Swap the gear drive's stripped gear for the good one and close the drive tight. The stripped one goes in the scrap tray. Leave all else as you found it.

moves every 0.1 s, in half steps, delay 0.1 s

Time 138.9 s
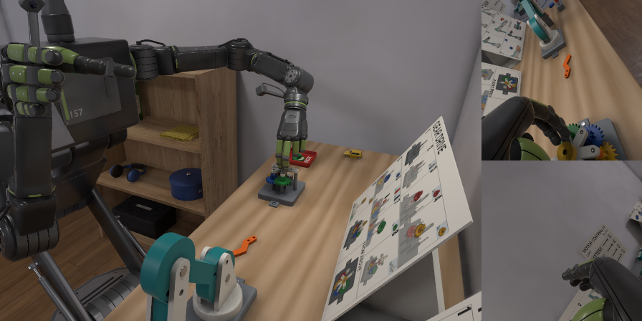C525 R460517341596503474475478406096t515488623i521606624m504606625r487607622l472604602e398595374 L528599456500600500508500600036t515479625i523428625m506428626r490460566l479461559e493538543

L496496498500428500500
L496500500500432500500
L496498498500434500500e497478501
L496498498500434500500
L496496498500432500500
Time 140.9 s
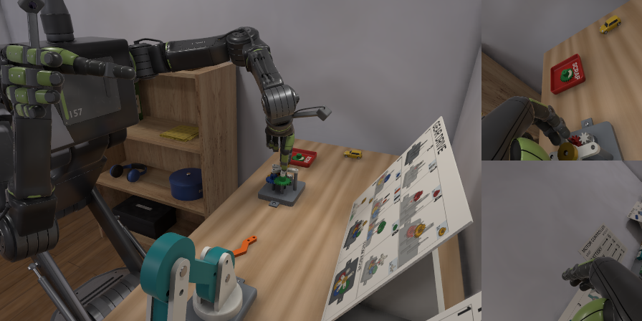C525 R460517341596503473475478406096t515488623i521606624m504606625r487607622l472604602e398595374 L527600454500600500493500400036t515478625i523428625m506428626r490460566l478461559e499528495

L499498502500486500500
L497500501
hold
hold
Lt500491500i500507501m500509500
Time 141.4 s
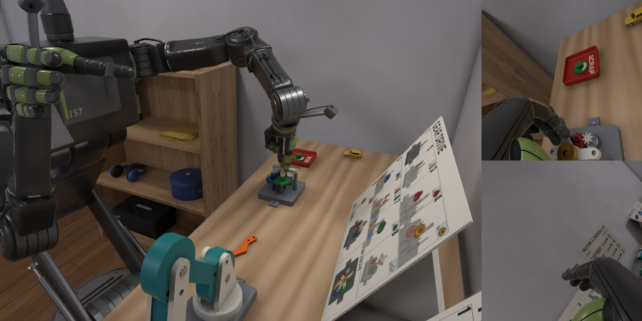C525 R460517341596503473475478406096t515488623i521606624m504606625r487607622l472604602e398595374 L527600454500600500503500400036t515478625i523428625m506428626r490460566l478461559e499528494

Lt500488500i500510501m500512500
Lt500494500i500510500m500506500
Lt500495499
Lt501488496i499506498m500507497r500500499
Lt502474491i498512496m499514494r500500497l501500497
L497498501500502500500t502473489i498513495m499515493
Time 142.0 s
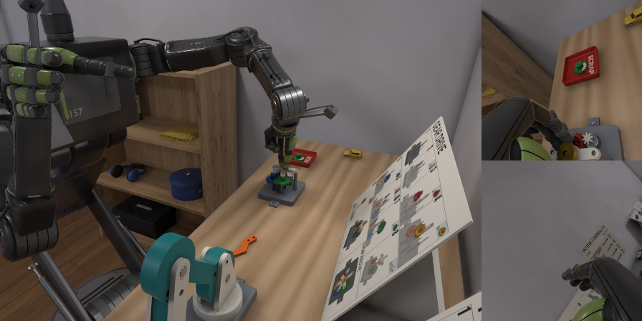C525 R460517341596503473475478406096t515488623i521606624m504606625r487607622l472604602e398595374 L528600454500600500503500400017t516469624i523437626m506437626r490460565l479461558e499528494

L497496501500512500500i498514495m499515493r500500497
L497496501500524500500t502475490m500515494r500500497l501500498
L497496501498540499500l501500498
L497496501498556499500t501475491i498512496m500514495r500500497l500500498
L497498501500572500500t501477491m499513494l500500498e498476535
